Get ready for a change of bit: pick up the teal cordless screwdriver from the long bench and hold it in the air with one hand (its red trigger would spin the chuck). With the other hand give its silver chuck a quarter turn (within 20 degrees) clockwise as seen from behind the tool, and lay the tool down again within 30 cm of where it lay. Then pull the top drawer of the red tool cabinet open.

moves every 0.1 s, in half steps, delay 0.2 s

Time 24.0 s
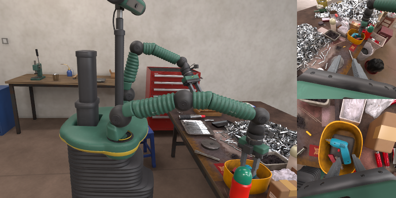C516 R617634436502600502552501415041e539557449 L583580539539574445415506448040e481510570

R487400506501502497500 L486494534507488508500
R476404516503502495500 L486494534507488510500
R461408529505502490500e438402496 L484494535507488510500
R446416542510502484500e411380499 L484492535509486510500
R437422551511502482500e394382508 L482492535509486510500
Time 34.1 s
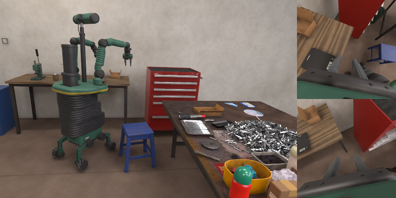C516 R443573848502588548599504488050e385510761 L354578893543589513527501404040e295509812

R539510504524524516500
R539510504526522515500
R539510503526522515500
R540508502524524516500
R543508503524524516500
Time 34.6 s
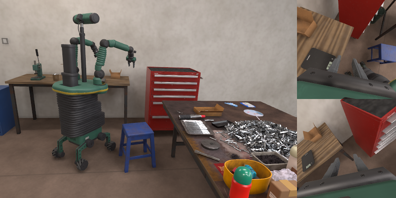C516 R454577850501575566593523472050e389510761 L354578892543589513527501404040e295509812

R541508504524524516500
R540508502526524515500
R540508502526524515500
R542508501524522516500
R542508501524522516500
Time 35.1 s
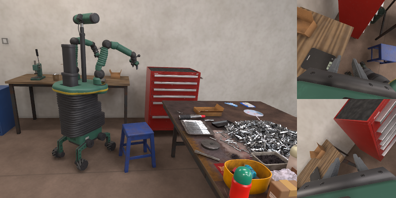C516 R465580851507560580581544460050e395512761 L354578892543589513527501404040e295509812

R542508501526524515500
R542508501526524515500
R542508501524524516500
R545510503524524516500
R545514505524522516500
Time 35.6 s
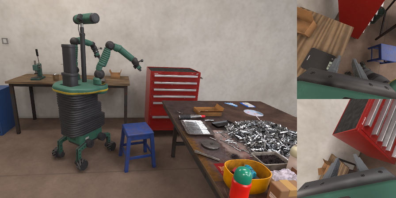C516 R477583852517543589564564457050e404514762 L354577892543589513527501404040e295509812

R547518504524522516500
R551520503526524515500
R552522505526524515500
R552522505524524516500
R552520505524524516500
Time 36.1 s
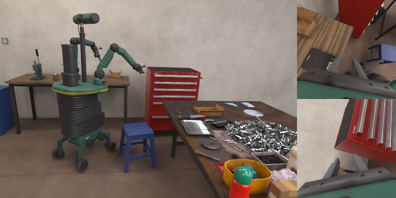C516 R490588853531526591544581462050e415520763 L354577892543589513527501404040e295509811

R549520503524524516500
R551522503526524515500
R551522503526524515500
R551522503524524516500
R549520503524524516500
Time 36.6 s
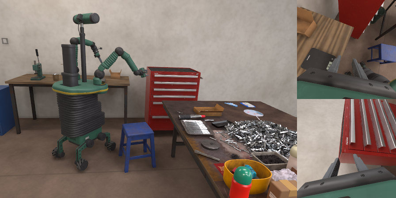C516 R504595854547512587524593474050e427529765 L354577892543589513527501404040e295509811

R549522503524524516500
R547520502523522514500
R542518501521520512500
R532514501516516510500
R519506500511512507500
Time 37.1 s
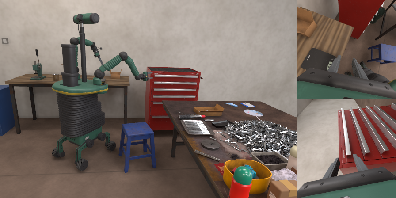C516 R518602855564503577506599492050e436540769 L354577892543589513527501404040e294509811

R506500500
R500496500
hold
hold
hold
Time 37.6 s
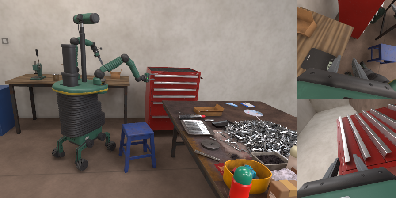C516 R524605855570500571500600499050e439544771 L354577892543589513527501404040e294509811

hold
R498492501
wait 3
R502496508
R510496518502500499500
R519498534
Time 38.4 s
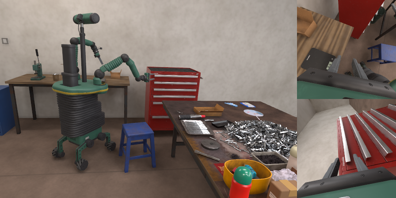C516 R524604855570500571500600499050e439544771 L354577892543589513527501404040e295509811

R527498546
R531496553
R533496550
R528496542
R525494534500502500500
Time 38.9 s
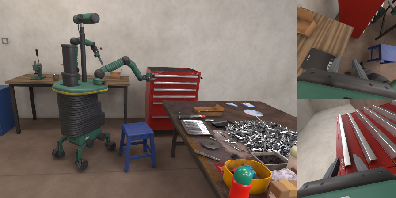C516 R531605866570500572500600500050e441550776 L354577892543589513527501404040e295509811

R524494528
R520496523
R514496517
R507496510
hold
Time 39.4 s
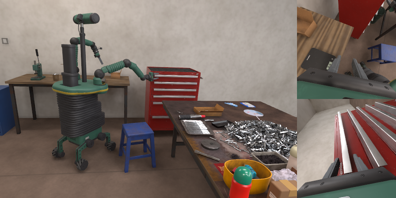C516 R538605875570500571500600500050e443558782 L354577892543589513527501404040e294509811

hold
hold
R497494499500500500460
R497494499500500500460
R497496499500500500460
R497496499500500500468
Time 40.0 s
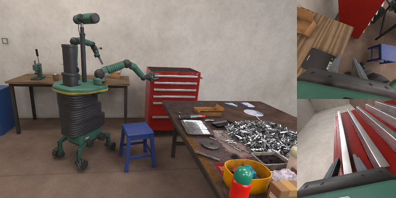C516 R539605875570500571500600500039e444560783 L354577892543589513527501404040e294509811

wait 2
R499496498
R498496494
R500496487
R501496477
R502496466
R503496451
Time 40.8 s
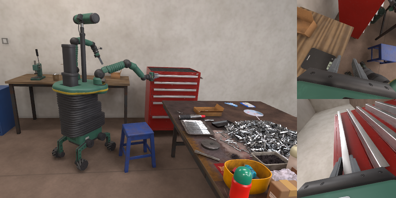C516 R539605875570500571500600500024e444559782 L354578893543589513527501404040e294509811

R506496431
R510496411
R509496403
R511496408
R510496413
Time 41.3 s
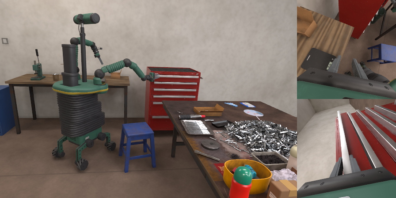C516 R540605865570500571500600500024e445556775 L354578893543589513527500404040e294509811

R511496408
R512496404
R512496400
R512496398e499492458
R512496400e498494461
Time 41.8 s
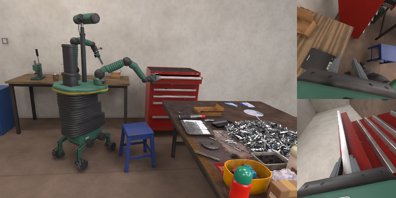C516 R543605842570500572500600500024e445552762 L354578893543590513527501404040e294509811

R512496400e498496461
R512496400
R512496398
R512496400
R512496404
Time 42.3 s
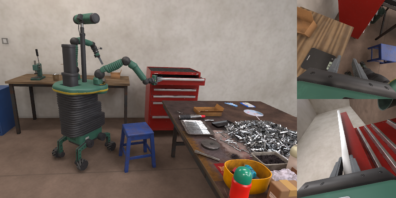C516 R546604817569500572500600500024e445550751 L354578893543589513527501404040e294509811

R510496413
R510496426
R508496439
R506496454
R504496467
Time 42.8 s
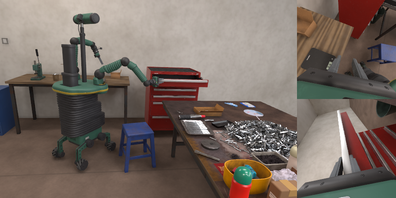C516 R548604796569500572500600500024e444551741 L354577892543589513527501404040e295509811

R504496480
R502496487
hold
hold
R502496493500504500526
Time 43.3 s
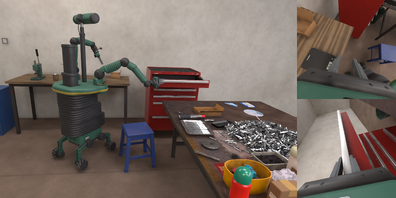C516 R549604789569500572500600500024e444552738 L354578893543589513527501404040e295509812

hold
hold
hold
hold
hold
R494496495
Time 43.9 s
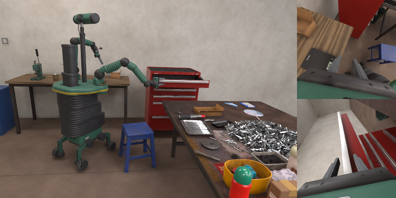C516 R550605788570500571500600500050e444551738 L354577892543589513527501404040e295509812

R493496490
R488496476
R484494463
R481494452
R478496444
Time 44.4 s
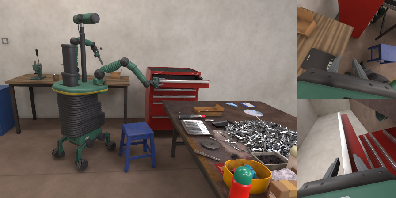C516 R549605786571500571500600500050e443551737 L354578892543589513527501404040e295509812

R478496442
R477496448
R483496459e496500489
R487496471
R491496486
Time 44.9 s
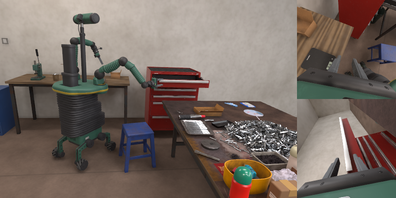C516 R544604773571500571500600500050e440549731 L354577892543589513527501404040e295509812

R496496493
hold
hold
hold
hold
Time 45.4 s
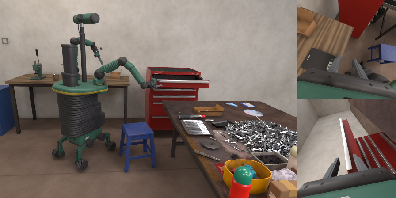C516 R542605768571500571500600500050e440549730 L354577892543589513527501404040e295509812

hold
hold
hold
hold
hold
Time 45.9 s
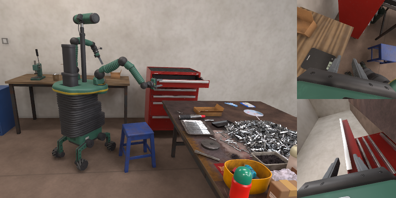C516 R542605768571500571500600500050e440549730 L354577892543589513527501404040e295509812

hold
hold
hold
hold
hold
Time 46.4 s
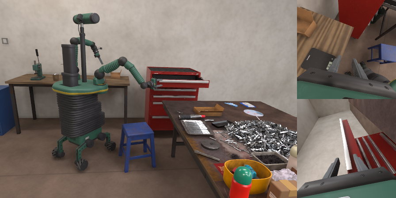C516 R542605768571500571500600500050e440549730 L354577892543589513527501404040e295509812

done
